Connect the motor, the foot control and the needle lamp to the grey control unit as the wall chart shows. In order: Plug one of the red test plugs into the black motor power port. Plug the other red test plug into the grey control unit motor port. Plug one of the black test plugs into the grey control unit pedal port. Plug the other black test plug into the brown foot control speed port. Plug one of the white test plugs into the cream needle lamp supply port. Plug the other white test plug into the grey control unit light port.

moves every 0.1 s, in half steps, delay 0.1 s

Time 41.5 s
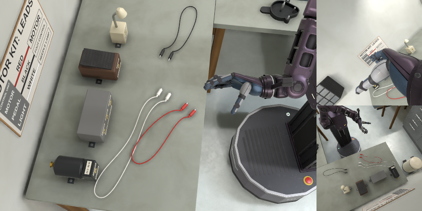C566 R539711348423506436436495577081t513490603i518589604m503590605r489590602l476588586e609680410

hold
R500494500
R500480500e500482500
R502464500e500464500
R502454498e500454500
R502456498e500458500
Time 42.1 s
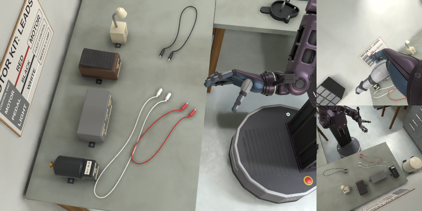C566 R539706348423506436436495577081t513490603i518589604m503590605r489590602l476588586e609676411

R500464498e500460498
R500482500e497476496
hold
hold
R502498498
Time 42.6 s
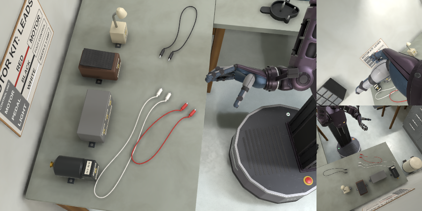C566 R539700348423506436436495577081t513490603i518589604m503590605r489590602l476588586e608668410

hold
hold
B504502500
B512507499
B523513499
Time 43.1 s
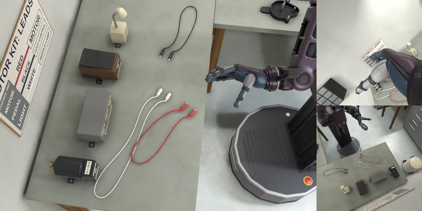C566 R539700348423506436436495577081t513490603i518589604m503590605r489590602l476588586e608669410

B533519499
B541524498
B548528498
B553531498
B557533498
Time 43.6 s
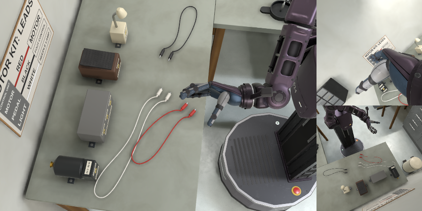C566 R519700334423506437436495577081t513490603i518589604m503590605r489590602l476588586e592669398

B558534497
B557533497
B555532497
B551529498
B545526498
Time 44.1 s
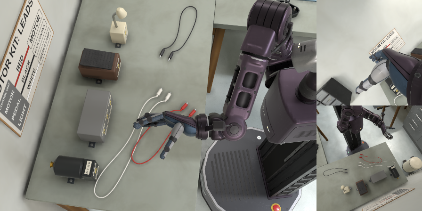C566 R490700314422506438437495578081t513490603i518589604m503590605r489590602l476588586e564669378

B537521499
B528516499
B518511499
B508505499
hold
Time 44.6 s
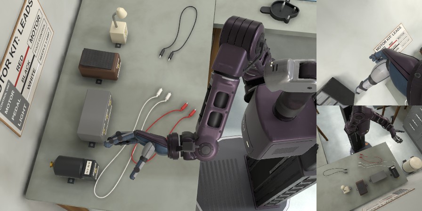C566 R475700304422506438438495578081t513490603i518589604m503590605r489590602l476588586e547668366

hold
hold
hold
hold
hold
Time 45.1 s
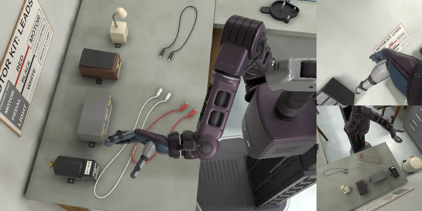C566 R476700305422506438438495578081t513490603i518589604m503590605r489590602l476588586e547669366

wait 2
Ri499500500m500496500r500499500
Ri498500500m500476497r500485501l500495502
Ri496500500m501455480r500459492l502472506
Ri496500500m501455466r502447467l506450491
Rm501473462r502463457l506452467
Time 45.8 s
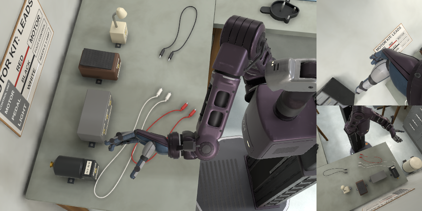C566 R476700305422506438438495578074t513490603i516589604m504564601r489571603l477579590e547669365

Rr502485466l502474462
Rl501495475
Rr500499494l501501490
Rr500500496l501500496
R496504507495502497500
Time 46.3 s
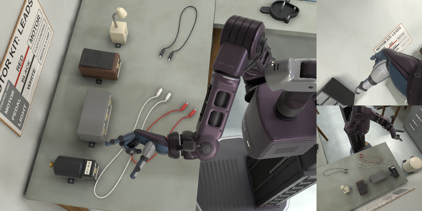C566 R476700305422506438438495578060t513489603i513588604m505537563r492533559l482533553e547669365

R484514528483510488500
R467532561467522473500
R454556595449534456500e454512558
R451586626432548444500e440520578
R461620649419566435500e428534595
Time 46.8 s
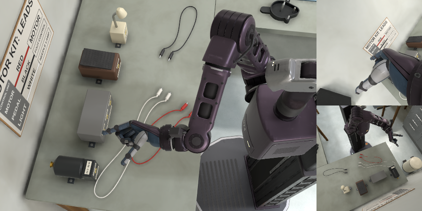C566 R470707317415508448451523584060t513489603i513588604m505537563r492534556l482532550e541670373

R482650660415582425500e423552608
R514674659413596418500
R552680646420608414500
R589672625430616410500
R616652600443618406500e464604619
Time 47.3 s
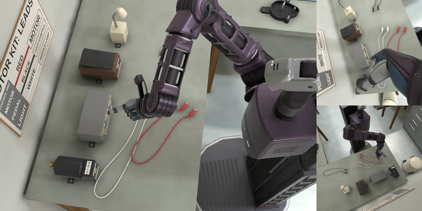C566 R469747358412548500544580541060t513489603i513588604m505537563r492534556l482532550e523684401

R628622573456614408500e481608611
R624586547467602413500e498600597
R609554528478586421500e508586580
R588530515485568434500e515568562
R563516508490550449500e514550544
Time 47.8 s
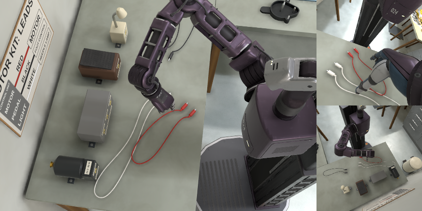C566 R501777377489597523582522447060t513489603i513588604m505537563r492534556l482532550e519709428

R538508504495528470500e510530526
R516502500499512488500
R505500497
hold
R500498498500498500500
